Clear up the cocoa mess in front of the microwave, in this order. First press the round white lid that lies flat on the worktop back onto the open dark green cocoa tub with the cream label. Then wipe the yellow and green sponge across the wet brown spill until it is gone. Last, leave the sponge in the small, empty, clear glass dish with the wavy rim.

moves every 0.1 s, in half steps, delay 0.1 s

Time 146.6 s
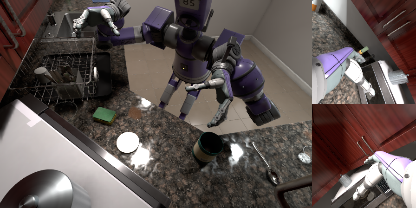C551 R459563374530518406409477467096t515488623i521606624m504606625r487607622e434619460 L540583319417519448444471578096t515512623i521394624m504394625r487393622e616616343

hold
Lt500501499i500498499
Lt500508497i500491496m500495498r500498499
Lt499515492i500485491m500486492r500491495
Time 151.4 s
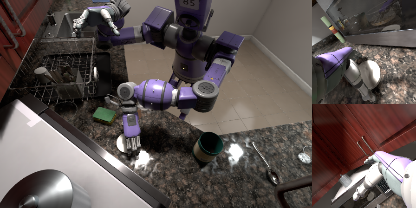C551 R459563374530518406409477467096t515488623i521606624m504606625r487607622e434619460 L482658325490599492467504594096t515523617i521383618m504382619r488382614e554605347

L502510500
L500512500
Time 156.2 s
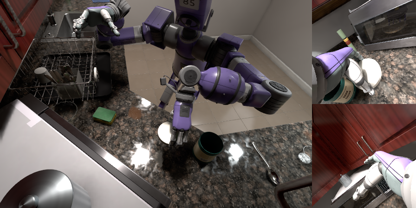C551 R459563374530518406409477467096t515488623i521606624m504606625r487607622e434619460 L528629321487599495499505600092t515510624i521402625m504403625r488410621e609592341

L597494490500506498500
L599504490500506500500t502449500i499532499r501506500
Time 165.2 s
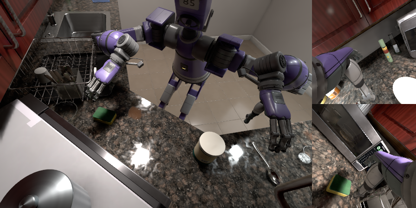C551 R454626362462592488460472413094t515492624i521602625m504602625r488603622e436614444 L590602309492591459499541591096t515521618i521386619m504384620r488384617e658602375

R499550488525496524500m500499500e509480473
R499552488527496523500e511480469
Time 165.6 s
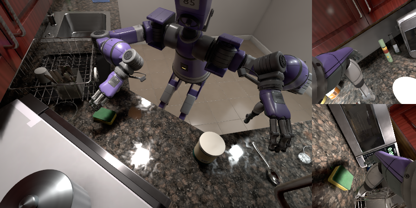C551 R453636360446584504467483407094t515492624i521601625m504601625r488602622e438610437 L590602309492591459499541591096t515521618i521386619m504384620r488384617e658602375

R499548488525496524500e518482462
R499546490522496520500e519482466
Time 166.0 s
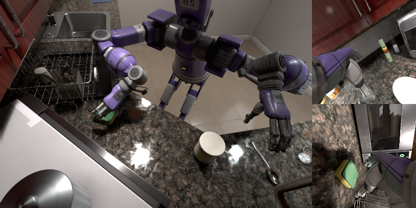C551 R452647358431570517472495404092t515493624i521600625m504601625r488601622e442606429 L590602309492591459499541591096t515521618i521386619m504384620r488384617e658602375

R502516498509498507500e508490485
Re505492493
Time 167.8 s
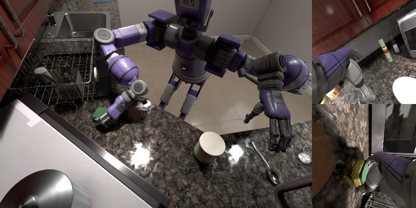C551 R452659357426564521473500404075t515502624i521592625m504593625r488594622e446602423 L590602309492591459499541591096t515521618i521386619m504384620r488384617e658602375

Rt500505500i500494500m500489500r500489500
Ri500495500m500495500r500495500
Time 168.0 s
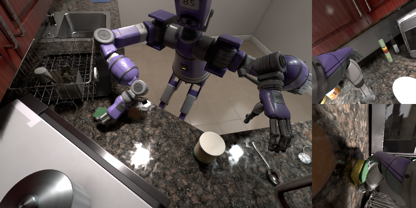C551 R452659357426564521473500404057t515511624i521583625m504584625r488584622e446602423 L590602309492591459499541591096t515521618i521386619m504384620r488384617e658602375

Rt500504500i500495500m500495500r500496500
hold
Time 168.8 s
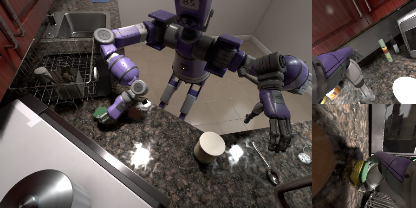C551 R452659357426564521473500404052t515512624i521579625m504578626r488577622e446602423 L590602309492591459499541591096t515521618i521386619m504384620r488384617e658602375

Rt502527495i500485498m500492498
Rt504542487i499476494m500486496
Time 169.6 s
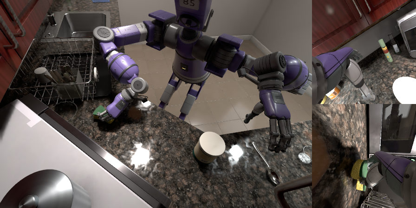C551 R452655357426564521473500404022t516531623i521568625m504568625r488566622e445600424 L590602309492591459499541591096t515521618i521386619m504384620r488384617e658602375

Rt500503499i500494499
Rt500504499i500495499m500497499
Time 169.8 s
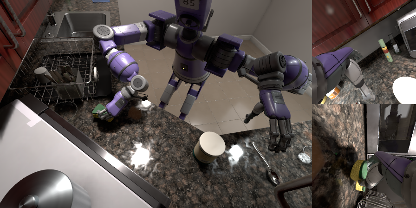C551 R451653357426564520473500404027t516527624i521569625m504568625r488563622e445598424 L590602309492591459499541591096t515521618i521386619m504384620r488384617e658602375

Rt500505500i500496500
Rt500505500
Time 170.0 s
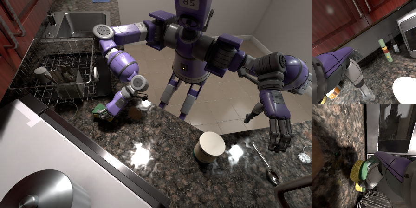C551 R452653358426564521473500404031t515522624i521569625m504568625r488561622e445598424 L590602309492591459499541591096t515521618i521386619m504384620r488384617e658602375

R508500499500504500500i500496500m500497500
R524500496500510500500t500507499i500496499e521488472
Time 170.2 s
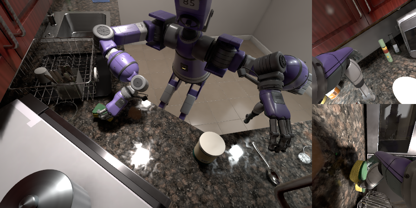C551 R451653358426564521473500404033t515520625i521570626m504568625r488561622e445598424 L590602309492591459499541591096t515521618i521386619m504384620r488384617e658602375

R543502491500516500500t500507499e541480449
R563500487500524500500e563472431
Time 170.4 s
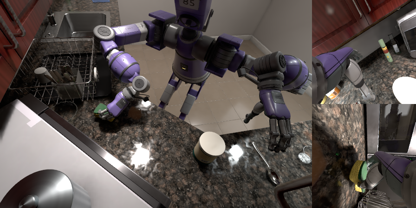C551 R454653357427565523470500405035t515519625i521570626m504569626r488561622e447597422 L590602309492591459499541591096t515521618i521386619m504384620r488384617e658602375

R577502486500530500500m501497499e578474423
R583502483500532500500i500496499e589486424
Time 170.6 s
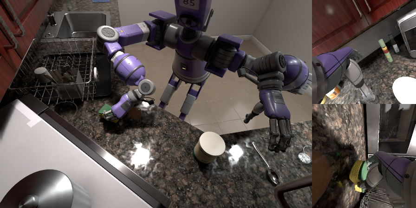C551 R461653356430565529461500408036t515518625i521570626m503569626r488561622e454594414 L590602309492591459499541591096t515521618i521386619m504384620r488384617e658602375

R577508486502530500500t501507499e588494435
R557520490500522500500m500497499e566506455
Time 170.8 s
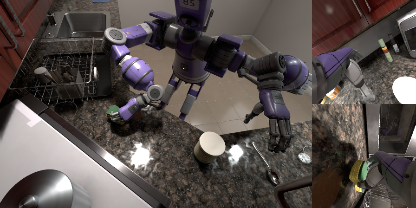C551 R469654355434565538451500413036t515518625i521571626m504569626r488561622e463593406 L590603309492591459499541591096t515521618i521386619m504384620r488384617e658602374

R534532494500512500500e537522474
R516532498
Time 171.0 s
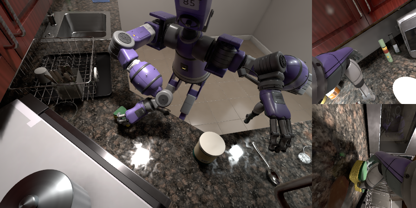C551 R475654354436564543444500417037t515518625i521571626m504569626r488561622e471593401 L590602309492591459499541591096t515521618i521386619m504384620r488384617e658602374

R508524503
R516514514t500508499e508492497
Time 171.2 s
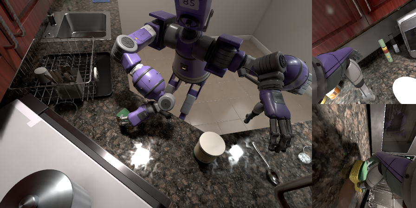C551 R478659354438564545441500419037t515517625i521571626m504569626r488561622e473596399 L590602309492591459499541591096t515521618i521386619m504384620r488384617e658602375

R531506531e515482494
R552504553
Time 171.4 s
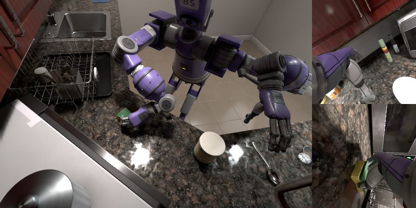C551 R479660354438564545441500419038t514517625i521571626m504570626r488561622e474595399 L590602309492591459499541591096t515521618i521386619m504384620r488384617e658602375

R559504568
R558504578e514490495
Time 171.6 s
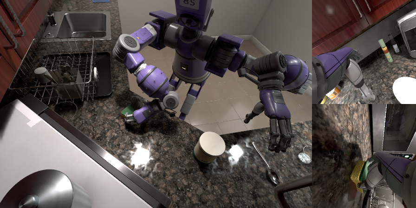C551 R485660360438564545441500419038t514518625i521572626m504570626r488561622e476594398 L590602309492591459499541591096t515521618i521386619m504384620r488384617e658602375

R550502577e521476492
R531502563e518476498
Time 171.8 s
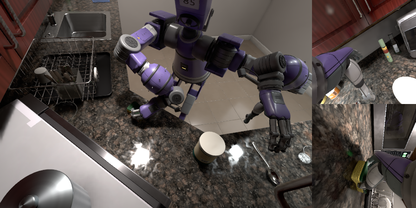C551 R491660368438565544442500419038t514518625i521572626m504570626r488561622e477593398 L590602309492591459499541591096t515521618i521386619m504384620r488384617e658602375

R510502539
R487502507
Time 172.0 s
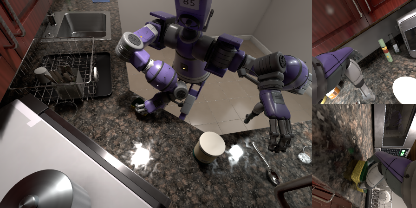C551 R495660375438564544442499419038t514518625i521572626m504570626r488561622e479590397 L590602309492591459499541591096t515521618i521386619m504384620r488384617e658602375

R465502477e477508508
R449502451e481496510
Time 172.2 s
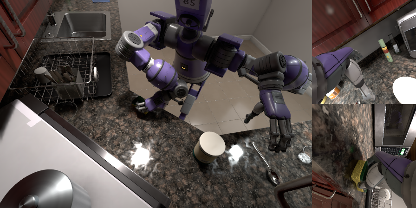C551 R495660377438564544442500419038t514518625i521571626m504570626r488561622e479589398 L590602309492591459499541591096t515521618i521386619m504384620r488384617e658602375

R441504432e491488507
R442502422
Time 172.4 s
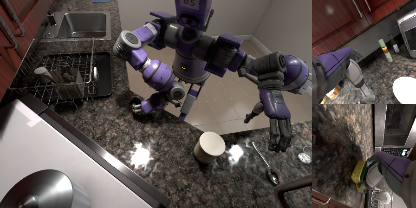C551 R489660371438564545441500419038t513516625i521570626m504570626r488561622e477589399 L590602309492591459499541591096t515521618i521386619m504384620r488384617e658602375

R452502425
R468502441e496520496
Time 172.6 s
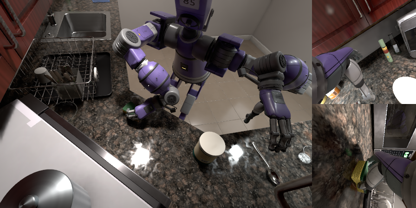C551 R483660363438564546441501419038t513516625i521570626m504570626r488561622e476589399 L590602309492591459499541591096t515521618i521386619m504384620r488384617e658602375

R488502465498498500500e496530496
R512502495e496520498
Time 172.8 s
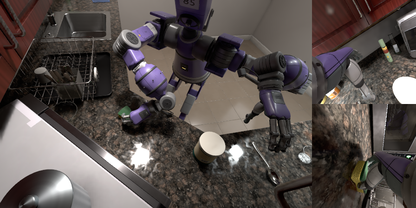C551 R479660356438564546441501419038t513516625i521570626m504570626r488561622e476590399 L590602309492591459499541591096t515521618i521386619m504384620r488384617e658602375

R533502523e500512498
R552502551e500514498
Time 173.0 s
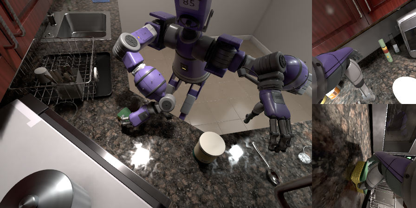C551 R480660355438564545441500419038t513516625i521570626m504570626r488561622e476593398 L590602309492591459499541591096t515521618i521386619m504384620r488384617e658602374

R560502572e504504498
R556502579e515486494
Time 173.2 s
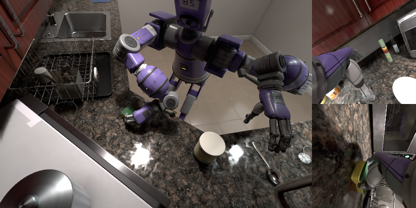C551 R483660358438564545441500419038t513517625i521571626m504570626r488561622e476594398 L590602309492591459499541591096t515521618i521386619m504384620r488384617e658602374

R548502575e521478492
R533502563e520480498
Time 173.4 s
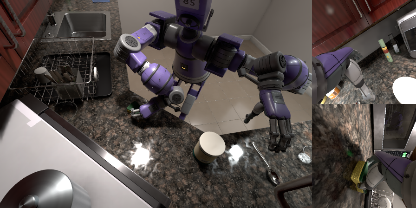C551 R491660368438565544442499419038t514517625i521571626m504570626r488561622e477592398 L590602309492591459499541591096t515521618i521386619m504384620r488384617e658602375

R512502541
R489502509
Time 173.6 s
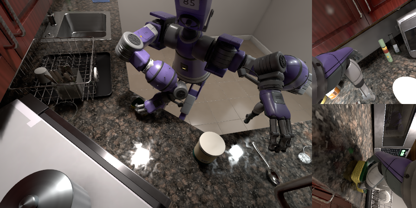C551 R495660375438565544442499419038t514517625i521571626m504570626r488561622e479590397 L590602309492591459499541591096t515521618i521386619m504384620r488384617e658602375

R466502479e477508508
R449502451e481496510
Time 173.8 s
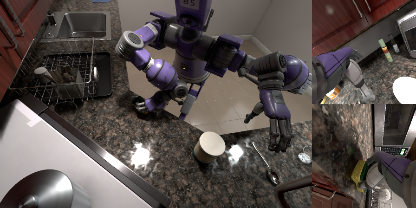C551 R495660376438565544442499419038t514517625i521571626m504570626r488561622e479589398 L590602309492591459499541591096t515521618i521386619m504384620r488384617e658602375

R441502434e491488507
R444502423
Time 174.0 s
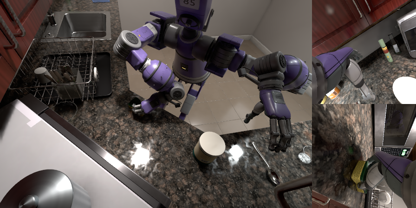C551 R491660373438564545441500419038t514516625i521570626m504570626r488561622e477589399 L590602309492591459499541591096t515521618i521386619m504384620r488384617e658602375

R454502426
R470502443e496520496
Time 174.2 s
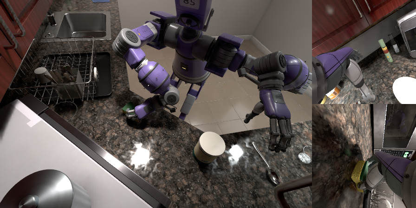C551 R483660363438564545441500419038t513516625i521570626m504570626r488561622e476588399 L590602309492591459499541591096t515521618i521386619m504384620r488384617e658602375

R484502459e494528499
R494502481e496518498
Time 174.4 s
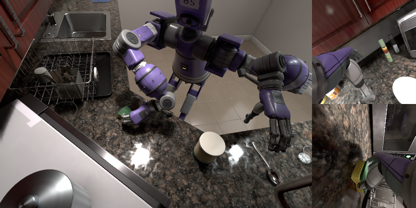C551 R479660356438564545441500419038t513516625i521570626m504570626r488561622e476590399 L590602309492591459499541591096t515521618i521386619m504384620r488384617e658602375

hold
hold
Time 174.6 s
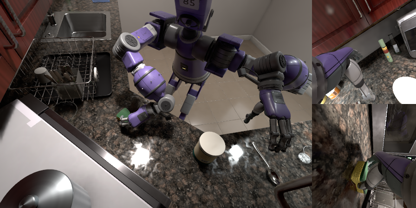C551 R478660354438564545441500419038t513516625i521570626m504570626r488561622e476592399 L590602309492591459499541591096t515521618i521386619m504384620r488384617e658602374

hold
R515502512
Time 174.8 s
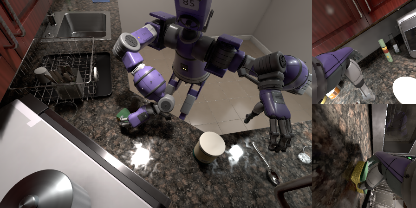C551 R478660353438564545441500419038t513516625i521570626m504570626r488561622e476592398 L590602309492591459499541591096t515521618i521386619m504384620r488384617e658602374

R531502527e500512498
R549502549e500512498
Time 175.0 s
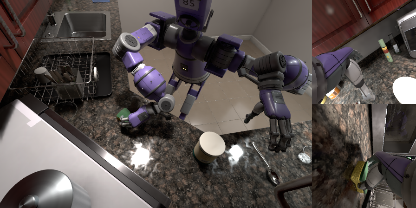C551 R479660354438564545441500419038t513517625i521571626m504570626r488561622e476592398 L590602309492591459499541591096t515521618i521386619m504384620r488384617e658602374

R560502570
R563504584e514490495
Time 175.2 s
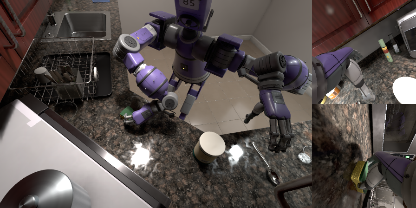C551 R484660359438564544442500419038t513517625i521571626m504570626r488561622e476594398 L590602309492591459499541591096t515521618i521386619m504384620r488384617e658602375

R557502585e523480492
R542502570e523480492
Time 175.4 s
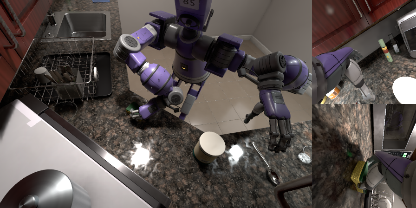C551 R490660367438565544442499419038t513517625i521571626m504570626r488561622e477593398 L590602309492591459499541591096t515521618i521386619m504384620r488384617e658602375

R521502550e514484497 Le502502498
R500502522e498492502
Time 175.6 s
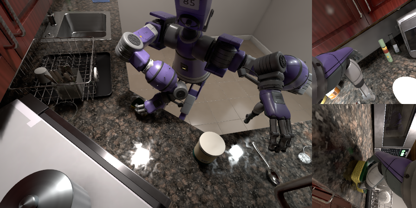C551 R495660374438565544442499419038t514517625i521571626m504570626r488561622e480590397 L590602309492591459499541591096t515521618i521386619m504384620r488384617e658602375

R481502496e485506506
R464502468e475510509
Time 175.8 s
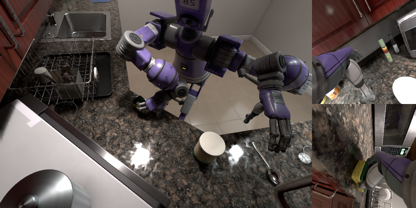C551 R495660377438565544442500419038t514517625i521571626m504570626r488561622e480589397 L590602309492591459499541591096t515521618i521386619m504384620r488384617e658602374

R452502449e477500510
R445502433e491488507
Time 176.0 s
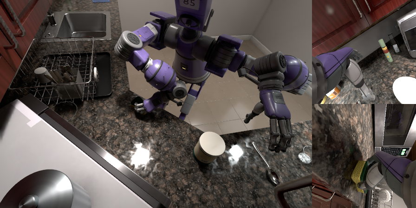C551 R492660374438564545442500419038t513516625i521570626m504570626r488561622e477590398 L590602309492591459499541591096t515521618i521386619m504384620r488384617e658602374

R442500424
R448500425
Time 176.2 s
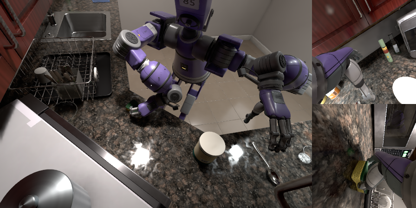C551 R486660367438564545441500419038t513516625i521570626m504570626r488561622e476589399 L590602309492591459499541591096t515521618i521386619m504384620r488384617e658602374

R455502434e494518499
R469502449e497520494
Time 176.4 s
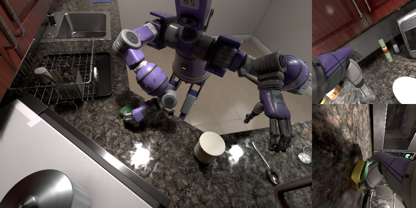C551 R480660358438564545441500419038t513516625i521570626m504570626r488561622e476589399 L590602309492591459499541591096t515521618i521386619m504384620r488384617e658602374

R482502466e500518498
R492500483e498514498
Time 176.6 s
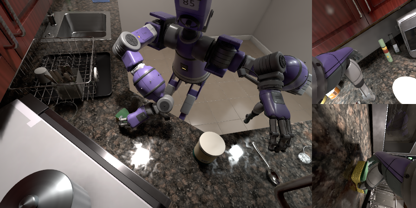C551 R477660352438564545441501419038t513516625i521570626m504570626r488561622e476592398 L590602309492591459499541591096t515521618i521386619m504384620r488384617e658603374

R497502494
hold
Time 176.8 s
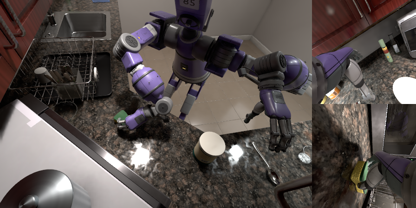C551 R476660350438564545441500419038t513516625i521570626m504570626r488561622e476593398 L590602309492591459499541591096t515521618i521386619m504384620r488384617e658602374

R502502502
R500500502
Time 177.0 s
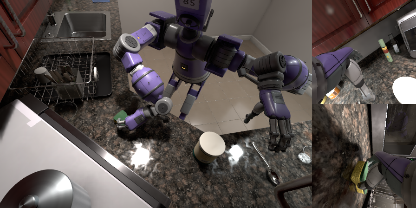C551 R476660350438564545441500419038t513516625i521570626m504570626r488561622e476593398 L590602309492591459499541591096t515521618i521386619m504384620r488384617e658602374

R492488501
R482474502500498500500
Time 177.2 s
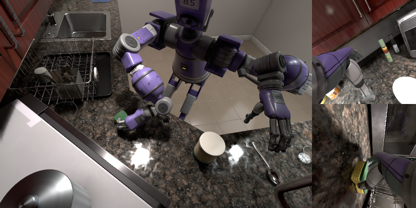C551 R475660350438564545442500419038t513516625i521570626m504570626r488561622e476593398 L590602309492591459499541591096t515521618i521386619m504384620r488384617e658602374

R464460504500496500500
R448454505500494500500
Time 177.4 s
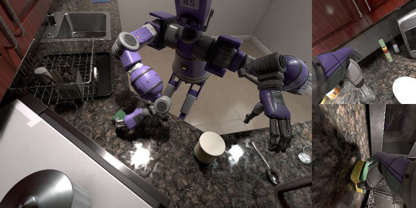C551 R474658350438564545442500419038t514516625i521570626m504570626r488561622e474591400 L590602309492591459499541591096t515521618i521386619m504384620r488384617e658602374

R430458505500492500500
R416466505500488500500
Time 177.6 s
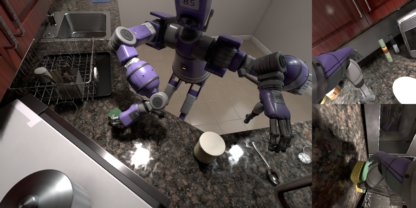C551 R468653350437564543444500417038t514516625i521571626m504569626r488561622e470587403 L590602309492591459499541591096t515521618i521386619m504384620r488384617e658602374

R408472506500488500500
R408474506500488500500
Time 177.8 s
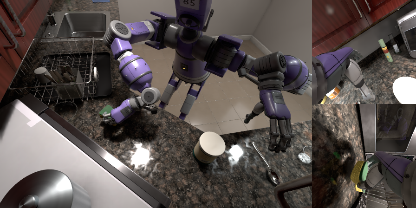C551 R459649351435564540448500415038t514516625i521571626m504569626r488561622e464584408 L590602309492591459499541591096t515521618i521386619m504384620r488384617e658602374

R410478505500488500500
R408482506500488500500
